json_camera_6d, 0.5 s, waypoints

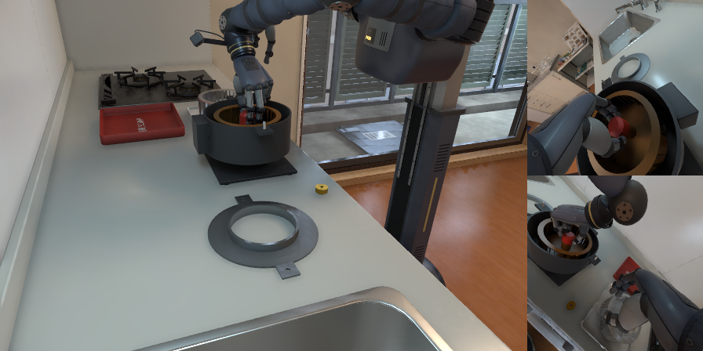R -13 -325 1144, -2 88 47, -85 23 -47, 33, tips 15 23 124, 24 70 125, 7 71 126, -10 40 66, -22 39 60. L -37 -140 966, -2 88 47, -46 -43 78, 33, tips 14 -22 124, 24 -70 125, 5 -69 126, -10 -43 56, -22 -42 51. Base. Camera 454, 2 -88 -47
{"right": {"position": [-0.013, -0.325, 1.144], "rotation": [0.521, 0.405, -0.751, -0.853, 0.231, -0.468], "gripper": 0.033, "thumb": [0.015, 0.023, 0.124], "index": [0.024, 0.070, 0.125], "middle": [0.007, 0.071, 0.126], "ring": [-0.010, 0.040, 0.066], "little": [-0.022, 0.039, 0.060]}, "left": {"position": [-0.037, -0.140, 0.966], "rotation": [-0.887, 0.206, -0.412, -0.461, -0.426, 0.778], "gripper": 0.033, "thumb": [0.014, -0.022, 0.124], "index": [0.024, -0.070, 0.125], "middle": [0.005, -0.069, 0.126], "ring": [-0.010, -0.043, 0.056], "little": [-0.022, -0.042, 0.051]}, "base": [0.000, 0.000, 0.000]}

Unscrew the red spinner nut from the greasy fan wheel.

{"right": {"position": [-0.013, -0.325, 1.144], "rotation": [0.521, 0.405, -0.751, -0.853, 0.231, -0.468], "gripper": 0.033, "thumb": [0.015, 0.023, 0.124], "index": [0.024, 0.070, 0.125], "middle": [0.007, 0.070, 0.126], "ring": [-0.010, 0.040, 0.065], "little": [-0.021, 0.040, 0.059]}, "left": {"position": [-0.038, -0.141, 0.965], "rotation": [-0.899, -0.218, 0.379, 0.437, -0.419, 0.796], "gripper": 0.043, "thumb": [0.015, -0.017, 0.124], "index": [0.024, -0.075, 0.125], "middle": [0.006, -0.075, 0.126], "ring": [-0.010, -0.039, 0.061], "little": [-0.022, -0.041, 0.055]}, "base": [0.000, 0.000, 0.000]}
